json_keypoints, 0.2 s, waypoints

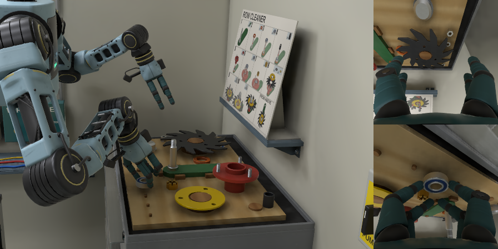R 355 -53 54, 39 22 -89, -49 87 0, 41, tips 19 -28 130, 19 29 131, -19 11 127, -19 -11 127. L 442 277 185, 43 0 -91, -1 100 0, 112, tips 19 66 131, 19 -66 131, -19 -66 131, -19 66 131. Base. Camera 217 -1198 563, 19 93 -30, 98 -19 4
{"right": {"points": [307.9, -79.4, 160.7, 370.0, -79.2, 53.6, 340.1, -26.1, 53.6], "thumb": [18.6, -28.0, 130.5], "index": [18.6, 29.1, 130.8], "middle": [-18.6, 11.5, 126.9], "ring": [-18.6, -11.1, 126.9]}, "left": {"points": [390.7, 276.6, 293.7, 441.3, 342.7, 185.1, 442.2, 211.0, 185.1], "thumb": [18.6, 66.1, 131.1], "index": [18.6, -66.1, 131.0], "middle": [-18.6, -66.1, 131.0], "ring": [-18.6, 66.1, 131.0]}, "base": [0.0, 0.0, 0.000]}

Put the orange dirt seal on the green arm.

{"right": {"points": [306.6, -77.7, 146.6, 365.0, -70.4, 39.5, 342.0, -30.1, 39.7], "thumb": [18.6, -15.7, 127.8], "index": [18.6, 10.4, 126.0], "middle": [-18.6, 11.4, 126.9], "ring": [-18.6, -10.2, 126.5]}, "left": {"points": [391.0, 276.1, 293.7, 441.6, 342.3, 185.1, 442.4, 210.6, 185.1], "index": [18.6, -66.2, 131.0], "middle": [-18.6, -66.2, 131.0]}, "base": [0.7, 0.0, -0.001]}
